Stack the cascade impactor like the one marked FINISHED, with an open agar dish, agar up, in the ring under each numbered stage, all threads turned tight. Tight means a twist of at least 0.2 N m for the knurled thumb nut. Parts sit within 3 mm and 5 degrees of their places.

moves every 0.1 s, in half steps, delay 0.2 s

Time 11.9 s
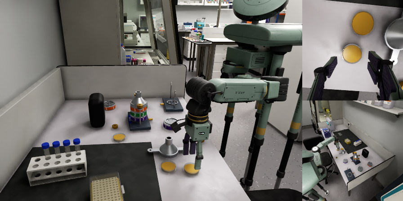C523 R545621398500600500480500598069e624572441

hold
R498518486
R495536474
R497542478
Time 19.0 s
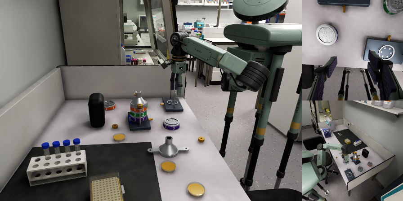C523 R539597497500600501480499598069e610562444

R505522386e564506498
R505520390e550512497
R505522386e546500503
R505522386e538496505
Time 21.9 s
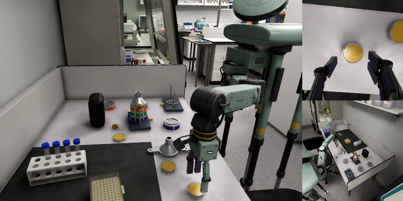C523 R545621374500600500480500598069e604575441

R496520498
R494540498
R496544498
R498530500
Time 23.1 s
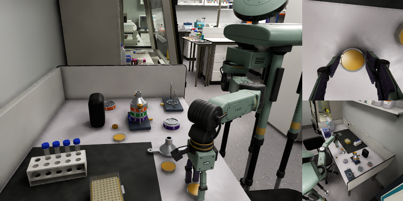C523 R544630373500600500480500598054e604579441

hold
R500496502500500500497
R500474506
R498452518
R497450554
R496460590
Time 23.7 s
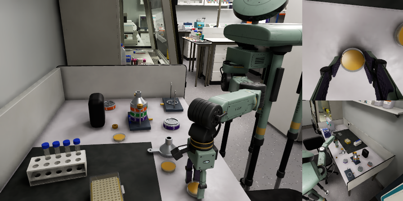C523 R544626374500600500480500598054e605577441

R497466608
R495466610
R495468610
R497466610
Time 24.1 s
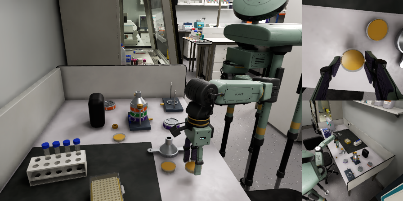C523 R544617393500600499480501598054e621571441

R497466610
R495468610
R493466612
R493466614
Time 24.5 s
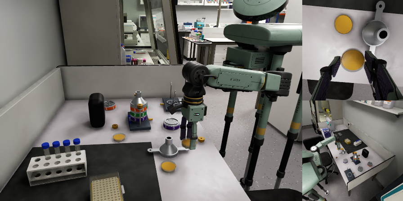C523 R543610419500600499480501598054e628566443

R495466612
R495466612
R495466608
R493466612
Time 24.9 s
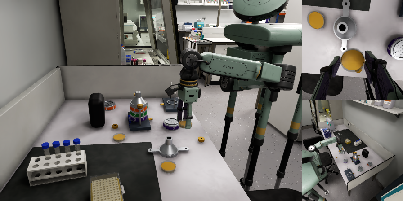C523 R542603440500600499480501598054e630560445

R493466614e476492501
R493468612e466504495
R493472610e464490501
R493474614e460476509
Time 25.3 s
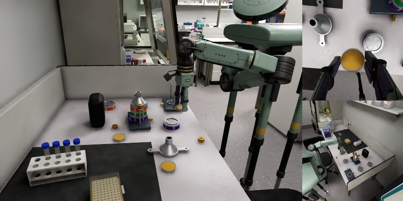C523 R541596464500600499480501598054e626556446

R493482614e446494501
R493488614e438494504
R493494614e440478514
R495496616e430482516
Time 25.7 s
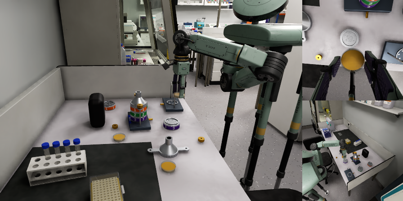C523 R540592488500600499480501598054e615553448

R495498618e418492516
R493500614e408500519
R493502616e399504525
R493510614e393512531
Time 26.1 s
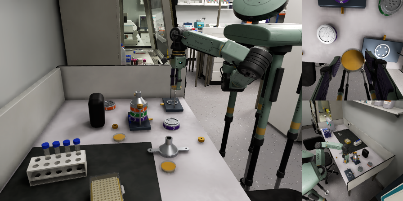C523 R539591512500600499480501598054e599550452

R495536600e405518531
R496564580e413540522
R497590550e436552508
R497602522e466552495
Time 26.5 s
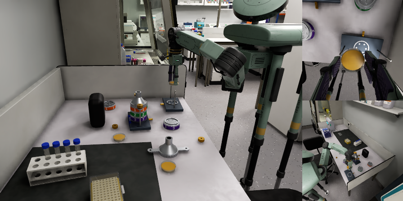C523 R538598537500600499480501598054e578554458

R500588506
R500560500
R500530500
hold
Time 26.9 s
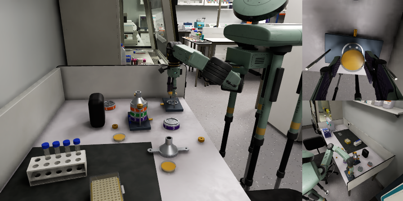C523 R537616540500600500480500598054e573562457

hold
hold
hold
hold
R502500498
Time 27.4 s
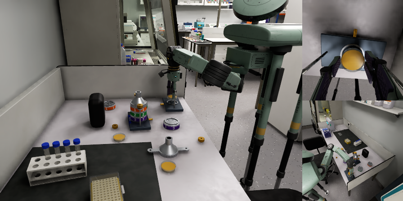C523 R537617540500600500480500598054e573562457

hold
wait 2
R502520500
R504538500
R502538500
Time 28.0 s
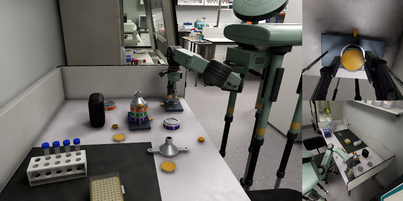C523 R538618540500600500480500598054e573563456

R500526500
hold
R500502500
hold
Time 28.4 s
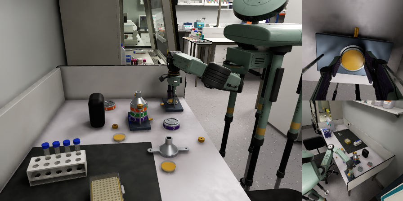C523 R538624539500600500480500598054e573565456

hold
R500502500500500500510
hold
hold
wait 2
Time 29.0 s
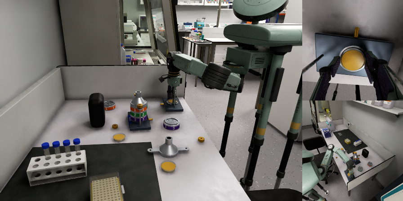C523 R538625539500600500480500598062e572565456

hold
R500486500500502500500
R500462500500504500500
R500432500500508500500
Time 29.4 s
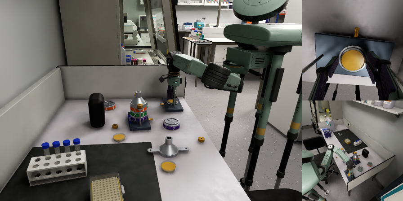C523 R538624539500600500480500598064e573565456

R500408500500514500500
R500394498500520500500e500474512
R500388496500522500500
R497402478500522500500
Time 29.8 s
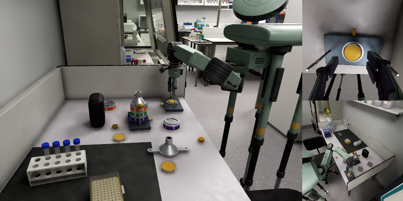C523 R538605539500600500490500600064e574559457

R495422446498524500500
R494454418498526498531e545508471
R491486398500524498500e569512460
R491514392500522500500e585512458
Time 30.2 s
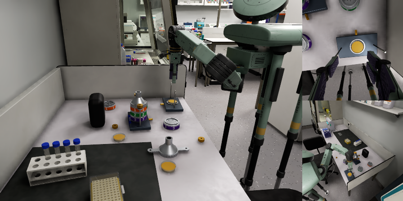C523 R537589529500600500508500600064e579558455

R491534394500522500500e587512462
R491546402498520500500e577514470
R491556404498520500500e577512476
R493560404498520500500e567520478
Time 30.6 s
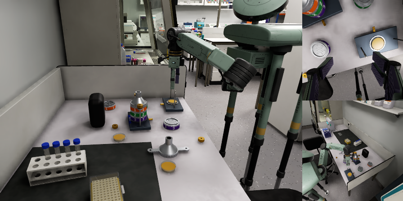C523 R535596505500600501525499597095e597561447

R493558406498520500500e562516484
R491560408498520502500e552522487
R492560410500520502500
R494556428500518500500
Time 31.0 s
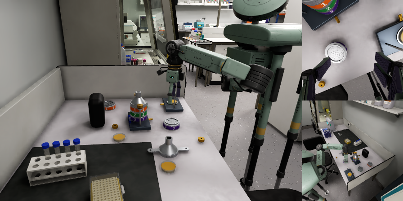C523 R534607487500600500538500593095e610565443

R497550456498514500500
R498534482498508502500
R498514496
hold
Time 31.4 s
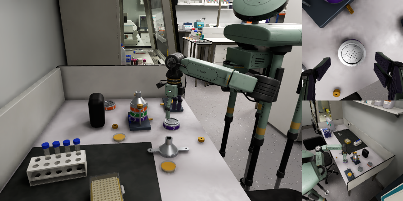C523 R533618476500600500547500588095e614573441

hold
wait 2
R500518502
R500536502
R500548502
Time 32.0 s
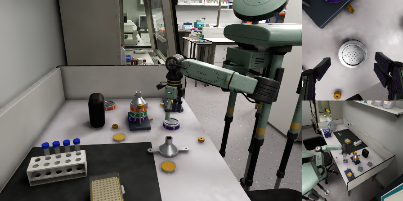C523 R533618476500600500547500588095e614574440

R498546500
R500538500
R500524500500502500500
R500512500
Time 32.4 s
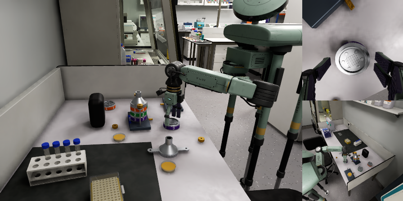C523 R532628477500600500547500588095e614579440

R500504500500500500500
hold
R500498500500500500476
hold
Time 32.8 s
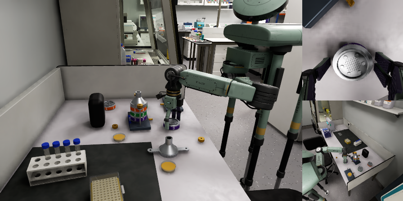C523 R533630477500600500548500588095e614579439

hold
hold
hold
hold
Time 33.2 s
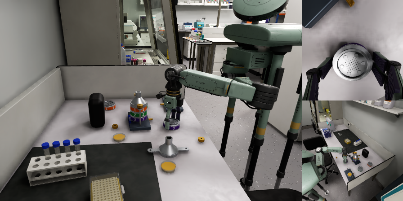C523 R533630477500600500548500588079e614579439

R500496500
R500474500
R500448502500500500490
R500420512
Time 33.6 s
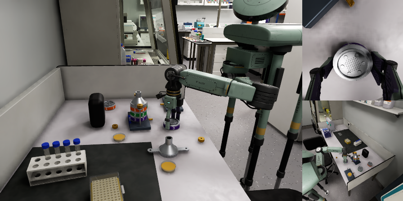C523 R533629477500600500548500588079e614578440

R503404524
R503406548
R506418570
R506438586
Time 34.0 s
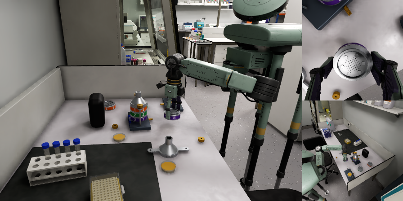C523 R533612480500600500548500588079e612568442

R507448598
R507454604
R509458602
R509464604
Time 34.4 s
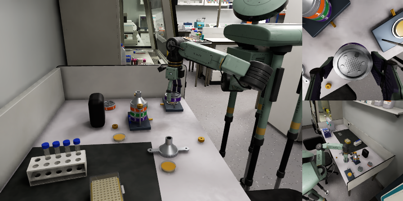C523 R534599499500600499548501588079e603557447

R509470606e433472534
R507484610e419488534
R507502606e411504534
R506534590e419520526
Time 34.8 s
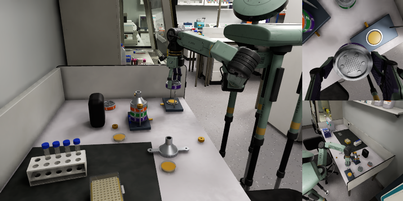C523 R536591522500600499548501588079e589550454

R504568566e440526518
R503592536e466532503
R500600512
R500584500
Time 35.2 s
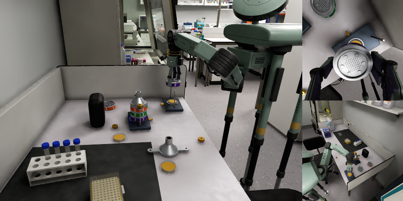C523 R537601539500600499548501588079e576554459

R500556498
R500528498
R500510498
hold
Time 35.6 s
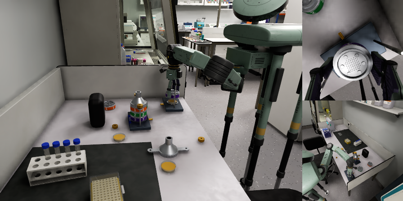C523 R537617540500600500548500588079e574559457

hold
R502516500
R504530500
R502532500
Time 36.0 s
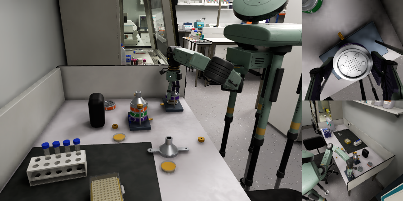C523 R537617540500600500548500588079e575560457

R500526500
R500520500
R500514500
R500506500
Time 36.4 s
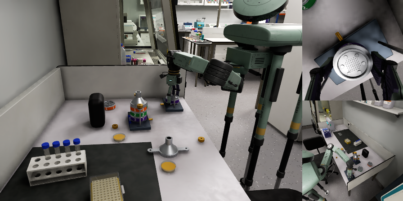C523 R538624539500600500548500588079e574562456

hold
hold
R500502500500500500510
hold
hold
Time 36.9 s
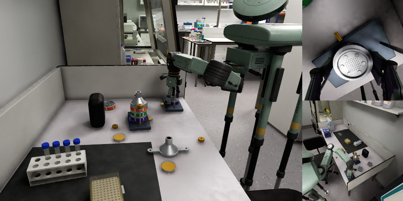C523 R538625539500600500548500588079e574562456

hold
hold
hold
R500486500
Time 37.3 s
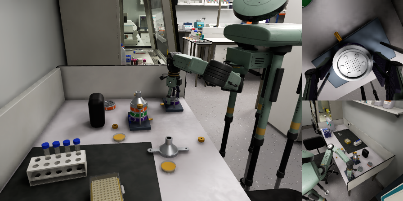C523 R538625539500600500548500588089e574562456

R500462500
R496434496
R492412486
R479406469500500500480
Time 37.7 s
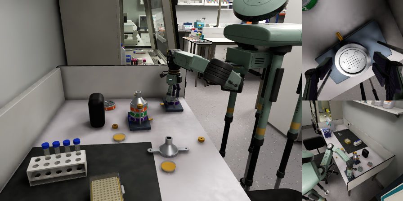C523 R538618539500600500548500588089e575560457

R465420447
R450440427
R444458416
R442470414
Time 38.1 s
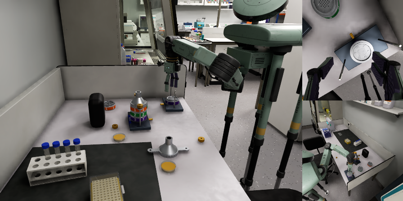C523 R531601529500600500548500588077e581556455

R438472410
R440474410
R440474410
R440472412
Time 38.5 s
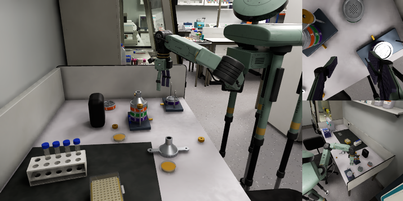C523 R518594510500600501548499588069e583559453

R438472412
R438474410
R437476408
R435480408
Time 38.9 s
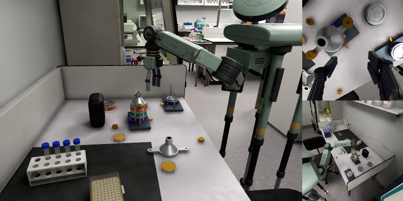C523 R505588492500600501548499588069e581559454

R437484408
R435490408
R435496408
R435502408
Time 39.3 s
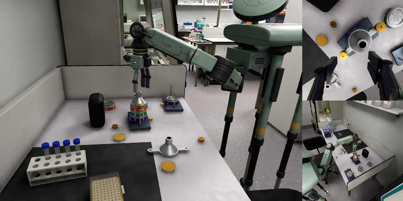C523 R492584472500600501548499588069e574558458

R433506406
R442524416
R450552427
R463580447
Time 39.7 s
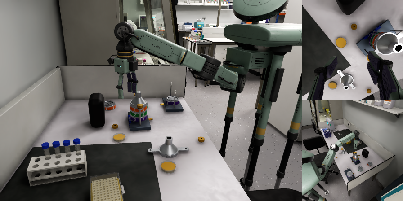C523 R478587451500600502548498588069e561559468

R479598473
R492608490
R498610498
R500596500
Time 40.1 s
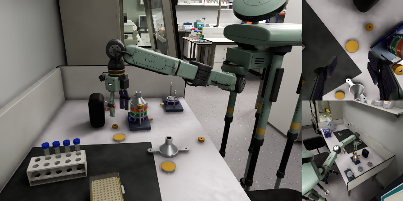C523 R474605446500600500548500588069e559569465

R500572500
R500542500
R500516500
R500502500
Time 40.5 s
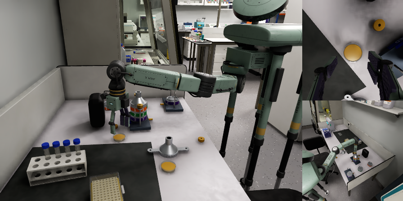C523 R474621446500600500548500588069e562577460

hold
hold
R498520502
R496538504
R496542502
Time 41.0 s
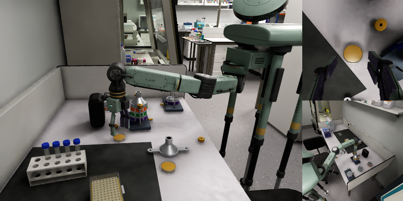C523 R474622446500600500548500588069e562578460

R498530500
R500516500
hold
hold
